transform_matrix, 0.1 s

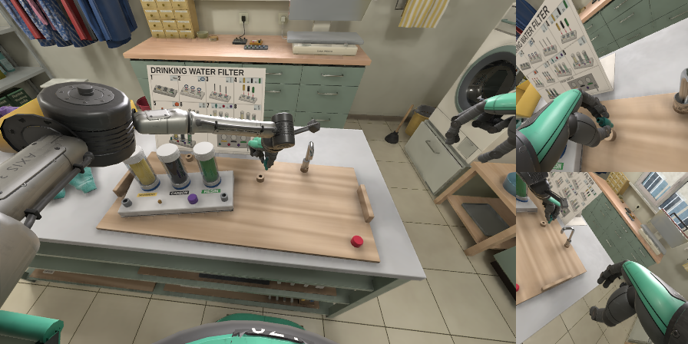R 459 -376 1131, 2 1 -100, 86 50 2, 44, tips 15 17 124, 24 76 125, 7 76 126, -10 40 66, -21 39 60. L 565 40 936, 0 0 -100, -86 -50 0, 12, tips 16 -33 124, 23 -60 125, 6 -61 125, -10 -42 57, -21 -40 52. Base. Head 7 45. Camera 99 10 1392, 67 9 -74, 12 -99 -1
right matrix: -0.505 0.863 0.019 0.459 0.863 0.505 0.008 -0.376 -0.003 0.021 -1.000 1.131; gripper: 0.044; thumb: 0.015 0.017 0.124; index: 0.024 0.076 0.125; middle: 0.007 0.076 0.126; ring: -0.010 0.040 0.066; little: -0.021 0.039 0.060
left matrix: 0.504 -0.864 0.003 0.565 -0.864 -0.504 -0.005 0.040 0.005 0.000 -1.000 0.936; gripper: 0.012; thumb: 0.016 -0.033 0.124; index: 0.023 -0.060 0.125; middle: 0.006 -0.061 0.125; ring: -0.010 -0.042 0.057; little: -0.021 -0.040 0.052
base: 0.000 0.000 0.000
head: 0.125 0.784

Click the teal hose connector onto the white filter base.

right matrix: -0.505 0.863 0.019 0.458 0.863 0.505 0.008 -0.376 -0.003 0.021 -1.000 1.131; gripper: 0.045; thumb: 0.015 0.016 0.124; middle: 0.006 0.076 0.126; little: -0.022 0.039 0.060
left matrix: 0.504 -0.864 0.003 0.561 -0.864 -0.504 -0.005 0.044 0.005 0.000 -1.000 0.959; gripper: 0.000; thumb: 0.017 -0.050 0.119; index: 0.022 -0.051 0.122; middle: 0.006 -0.052 0.121; ring: -0.011 -0.043 0.055; little: -0.021 -0.041 0.051
